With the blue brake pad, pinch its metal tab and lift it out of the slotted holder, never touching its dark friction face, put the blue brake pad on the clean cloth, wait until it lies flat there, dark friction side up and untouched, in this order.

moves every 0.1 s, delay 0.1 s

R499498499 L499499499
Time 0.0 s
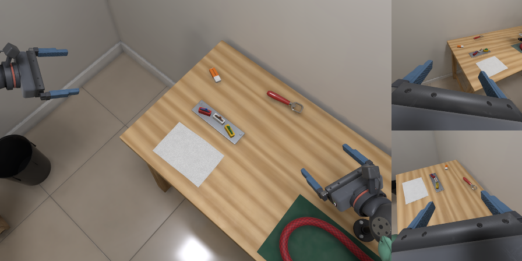C567 R582680310470553580586478547110e602644139 L416673370580545539534518408110e313745294

L505499499500501500500
L514499499500502501500
L527500499499505504500
L538501499498509506487
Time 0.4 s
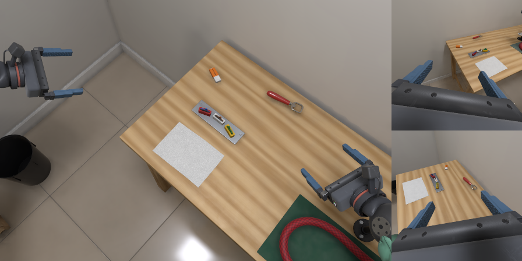C567 R582680310470553580586478547110e602644139 L420674370581546537532518407110e315744295

L548503499497512508500e537479521
L553506500496515510486e544475523
L555509500495518512500e548471523
L553511500495518512487e548471520
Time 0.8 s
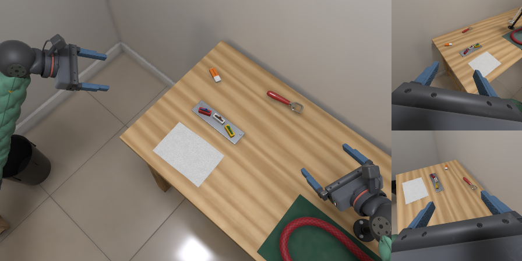C567 R582680310470553580586478547110e602644140 L442676371579559518511516402083e329736304

L553513500495518512500e551472517
L551516500496518512485e553471515
L550519500496517512500e553473511
L551522500496516511485e555475508
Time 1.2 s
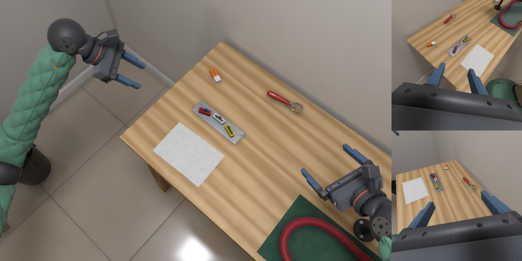C567 R582680310470553580586478547110e601643139 L465683372568573492481508402055e349723311

L551526500497513508500e554483504
L551529500498508506489e550490500
L547532499500504503500e542500497
L545536499
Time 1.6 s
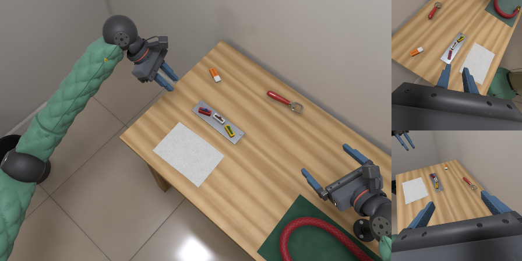C567 R582680310470553580586478547110e601643139 L487696372557579478464500407028e370716313

L540538499
L533536498
L524532497
L517527496
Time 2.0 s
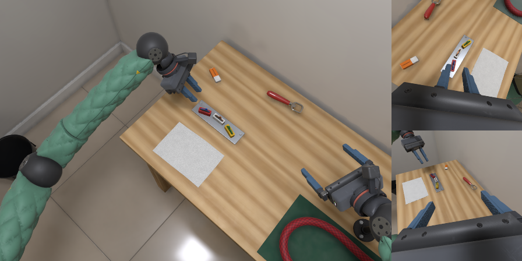C567 R582680310470553580586478547110e601643139 L503712372557579478464500407028e382720311

L511522497
L506515498
L502507498
hold
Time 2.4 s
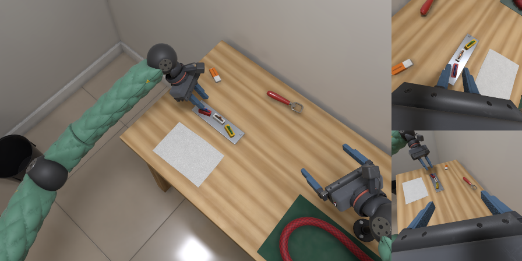C567 R582680310470553580586478547110e601643139 L508721371557579478464500407028e385724310

hold
L499498499
hold
L499498499
L498497498
L498496498
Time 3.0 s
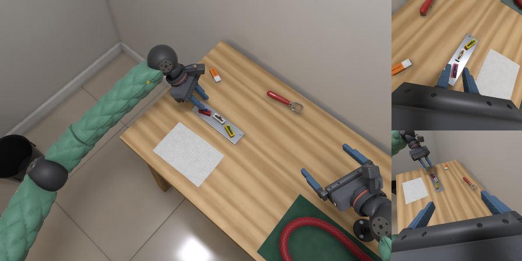C567 R582680310470553580586478547110e601643139 L508721371557579478464500407028e385725310

Le508501498
hold
hold
L502504499500500500494
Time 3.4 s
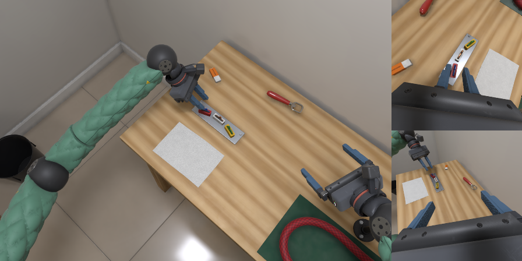C567 R582680310470553580586478547110e601643139 L508721371557579478464500407028e385726309

L504510498499500500488
L505513497
L505513497
L505511498
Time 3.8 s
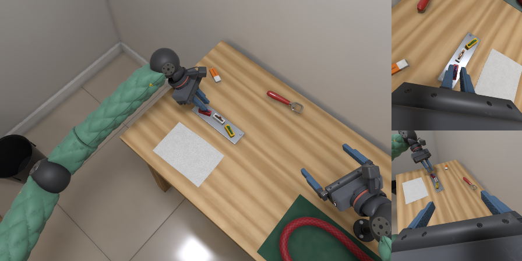C567 R582680310470553580586478547110e601643139 L510726370557579477464499407016e387727309

L503508498
L501504498
L500501498
hold
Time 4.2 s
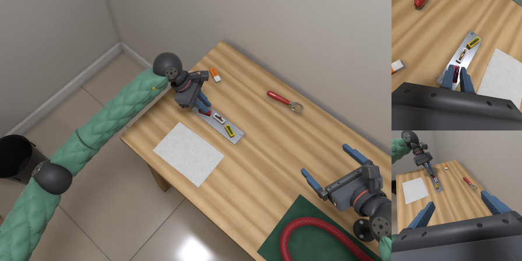C567 R582680310470553580586478547110e601643139 L511729370557579478464499407016e387729308

L499498499500501500484
L499498499
hold
hold
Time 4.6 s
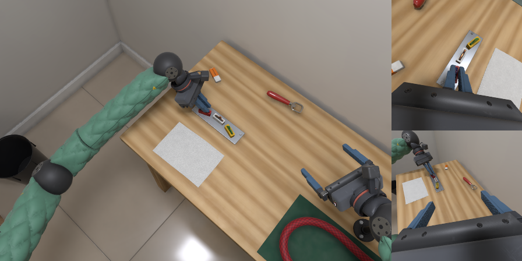C567 R582680310470553580586478547110e601643139 L511730370557579477463499407001e388729308

hold
hold
L499497499
L499494499
L499489499
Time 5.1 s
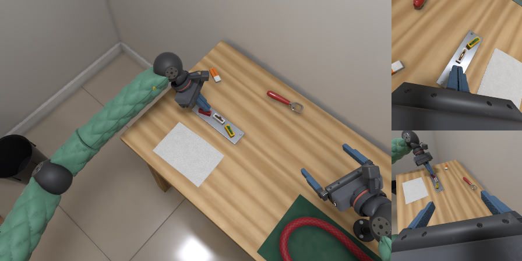C567 R582680310470553580586478547110e601643139 L511729370557579477463499407001e388729308

L499484499
L499483499
L500485499
L500489499
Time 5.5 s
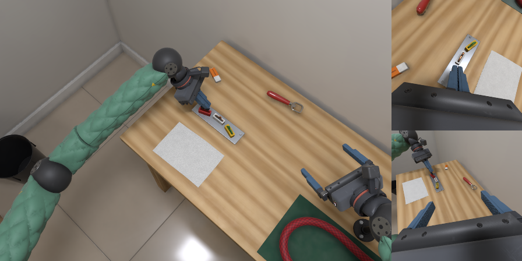C567 R582680310470553580586478547110e601643139 L511724370557579477463499407001e388726309

hold
hold
hold
L496494494499496500500
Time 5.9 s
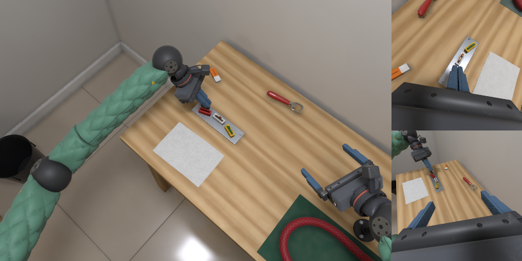C567 R582680310470553580586478547110e601643139 L512722370557579477463499407001e388724309

L493491487496491499500
L490490481493486497500e488523496
L489490476490481496500e484531493
L487492473487475495500e479536491
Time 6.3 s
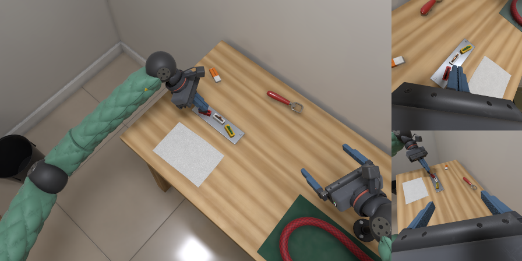C567 R582680310470553580586478547110e601643139 L509719365562576481478493403001e383730309

L487495472485472495500e478538488
L487498474484471495500e481538486
L487500474484471495500e483537485
L489502475485473495500e487535484
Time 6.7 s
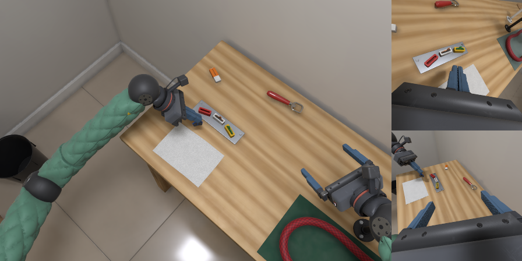C567 R582680310470553580586478547110e601643139 L504718353573568493518472406001e373746304

L490503478486474495500e490532484
L490504479487476495500e493529484
L490506480488477496500e495527484
L491507482489480497500e499525484
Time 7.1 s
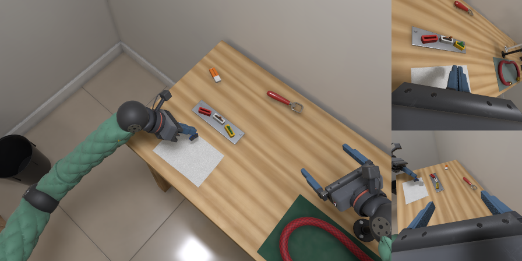C567 R582680310470553580586478547110e601643139 L499720344577563509547453426001e367760297

L493509484490482497500
L494512487491484497500
L494513489493486497500
L495513492494488498500
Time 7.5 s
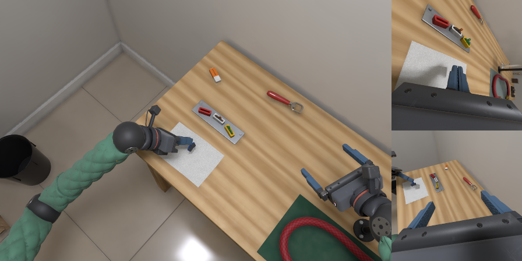C567 R582680310470553580586478547110e601643140 L497725338576562520562441448001e366770290

L497513494495491499500
L498512496497494499500
L498512497499497500500
L499509498
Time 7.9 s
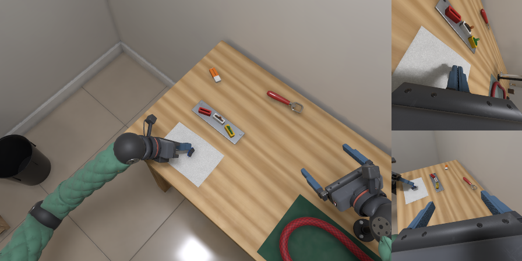C567 R582680310470553580586478547110e601643140 L496731336575561526566437459001e365777285

L499505499500500500500
L499502499
hold
hold
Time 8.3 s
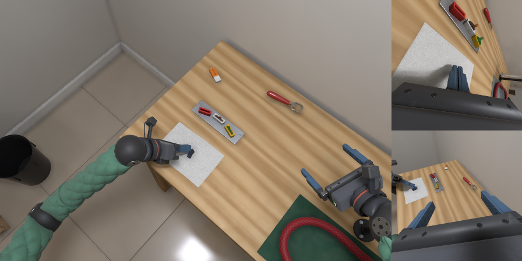C567 R582680310470553580586478547110e601643140 L496734336574562526566437460001e364778284

L500498499500500500514
L500498499500500500508
hold
hold
hold
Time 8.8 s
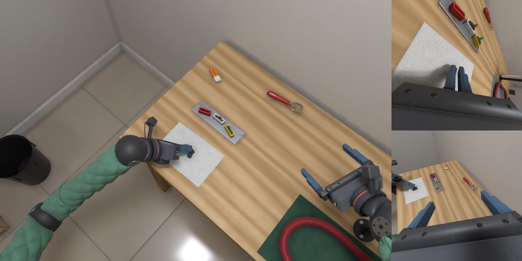C567 R582680310470553580586478547110e601643140 L496734336574562526566437460007e365778284

L498499500
L496500501
L495500502
L494499502
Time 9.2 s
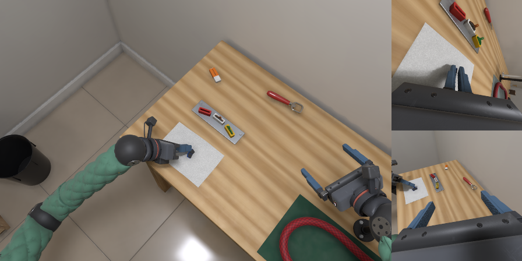C567 R582680310470553580586478547110e601643140 L495734336574562526566437460007e364779284

L494498502
L493496503
L490492502500500501500
L487487501499500502507
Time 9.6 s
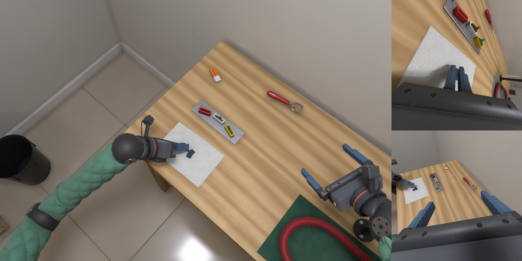C567 R582680310470553580586478547110e601643140 L493734338574562526566437460007e362778284

L486478501498500504500
L487471501498500506533
L488465500498500507500e508470522
L489461500498500508540e510466524
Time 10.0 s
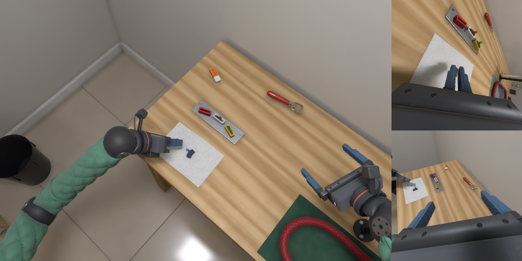C567 R582680310470553580586478547110e601643140 L488726339571566524570440461007e361772289

L490460500497500508540e511463524
L492464500497500507540e510466520
L494474500498500505535
L496483500499500504500
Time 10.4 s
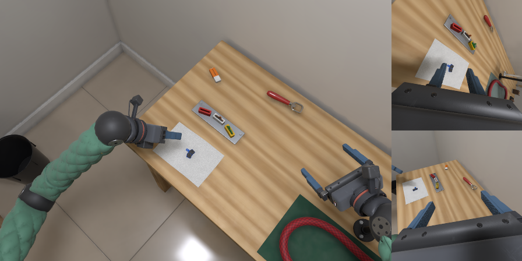C567 R582680310470553580586478547110e601643140 L484711339563575522576446463047e364757298

L497492499
hold
hold
hold
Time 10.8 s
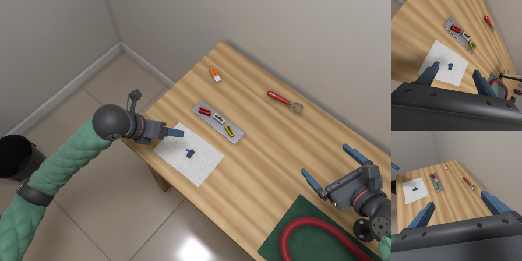C567 R582680310470553580586478547110e601643140 L483707339560577521578449464080e365753301

hold
L500498499
hold
hold
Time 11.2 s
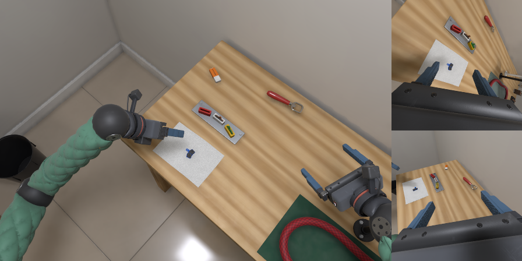C567 R582680310470553580586478547110e601643140 L483707339560577521578449464080e365753301

hold
hold
hold
hold
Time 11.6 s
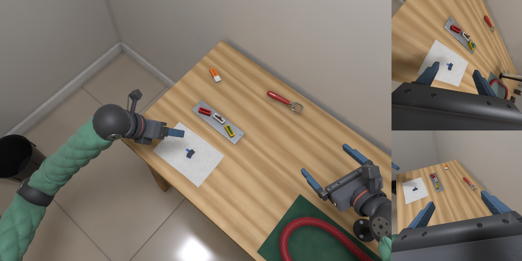C567 R582680310470553580586478547110e601643140 L483707339560577521578449464080e365753301

hold
hold
hold
hold
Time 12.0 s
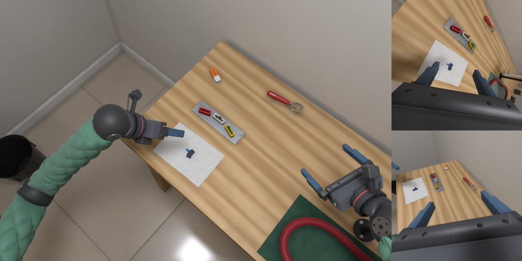C567 R582680310470553580586478547110e601643140 L483707339560577521578449464080e365753301

hold
hold
hold
hold
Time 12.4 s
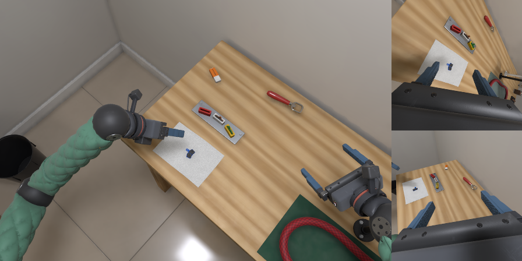C567 R582680310470553580586478547110e601643140 L483707339560577521578449464080e365753301

hold
hold
hold
hold
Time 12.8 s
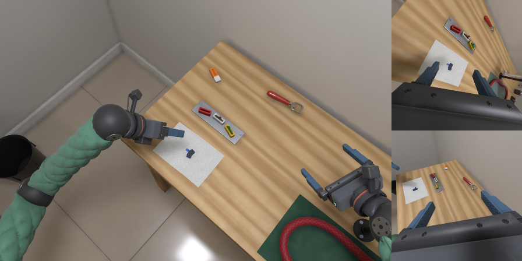C567 R582680310470553580586478547110e601643140 L483707339560577521578449464080e365753301

done
